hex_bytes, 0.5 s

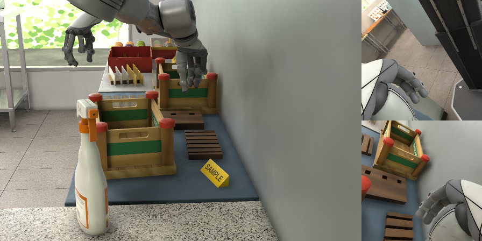R 25 344 1290, 0 100 0, 41 0 91, 48, tips 13 19 134, 26 83 135, 7 82 135, -11 44 71. L -294 302 1416, 1 100 0, 55 0 84, 48, tips 13 -19 134, 26 -83 135, 7 -83 135, -11 -43 71. Base. Camera 1336, 0 33 94, 100 -1 0

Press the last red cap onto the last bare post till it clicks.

7F77FF80580080080089D8008008008008008008008008008008008008708267A48008008008A4800800800800800800800800800800800800800800800
